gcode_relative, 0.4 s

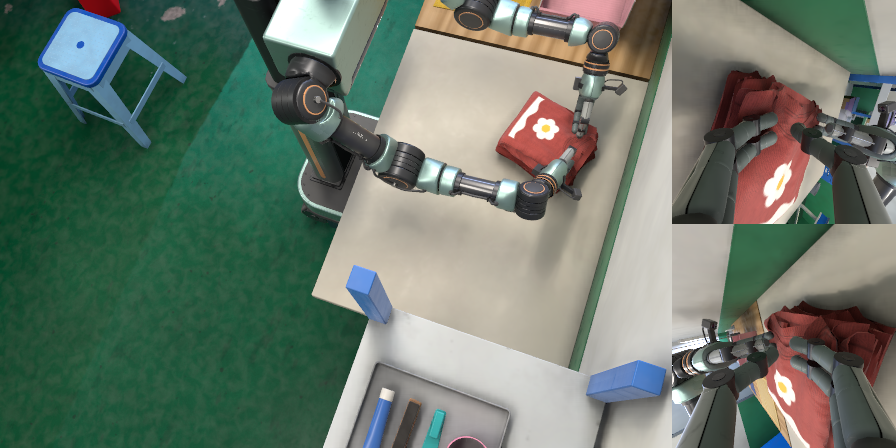R 652 -25 113, 22 80 -56, -15 -54 -83, 12, tips 0 -15 145, 12 14 146, -12 14 146. L 658 64 97, 10 -73 -67, 10 -67 74, 14, tips 0 16 145, 12 -15 147, -12 -15 146. Base. Camera 587 -748 1695, -26 21 -94, 91 38 -16

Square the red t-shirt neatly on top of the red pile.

T1 G91 G1 X-1.7 Y-4.8 Z-12.0 A0.0 B0.0 C0.0 S13.6
T2 G91 G1 X0.0 Y0.0 Z0.0 A0.0 B0.0 C0.0 S17.0
